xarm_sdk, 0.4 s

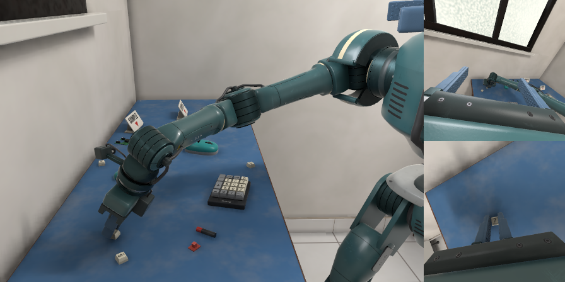R 678 -266 30, 34 -34 -88, -71 -70 0, 16. L 428 96 431, 62 -78 -7, -78 -62 3, 110. Base. Camera 782 311 444, -46 -80 -38, -86 51 0
right.set_servo_cartesian([677.7, -265.5, 29.6, -179.8, -28.4, -45.4])
right.set_gripper_position(127)
left.set_servo_cartesian([428.1, 96.3, 431.2, 153.8, -85.5, -25.3])
left.set_gripper_position(850)
base.move(0.0, 0.0, 0.0)

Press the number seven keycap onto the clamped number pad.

right.set_servo_cartesian([639.9, -301.4, 91.8, -179.9, -28.0, -44.2])
right.set_gripper_position(121)
left.set_servo_cartesian([427.9, 96.3, 431.3, 153.8, -85.6, -25.4])
